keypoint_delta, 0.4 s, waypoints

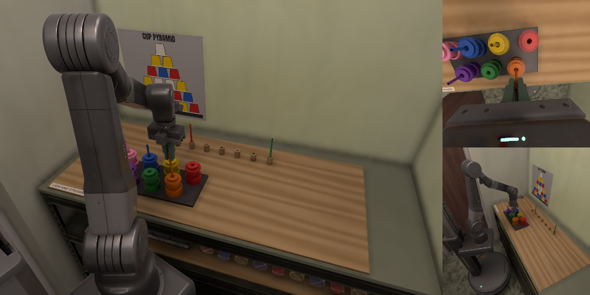R -179 638 806, 0 100 0, 95 0 -32, 7. Base. Camera 826, 0 60 80, 100 1 0

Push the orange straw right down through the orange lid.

R501549500495501501504501499
